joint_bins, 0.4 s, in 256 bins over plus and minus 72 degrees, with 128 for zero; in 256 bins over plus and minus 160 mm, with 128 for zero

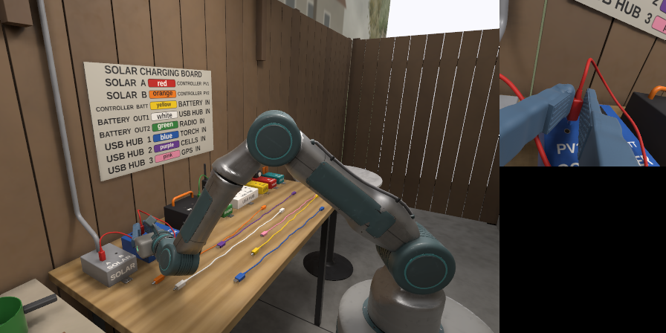R joints -37 45 105 51 -67 157, 706 284 95, 99 -16 -5, -16 -99 0, 11. Torso joints 26. Base. Camera -72 662 513, 64 -72 -27, -74 -67 0

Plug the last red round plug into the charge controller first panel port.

128 128 128 128 128 128 0 128 128 128 128
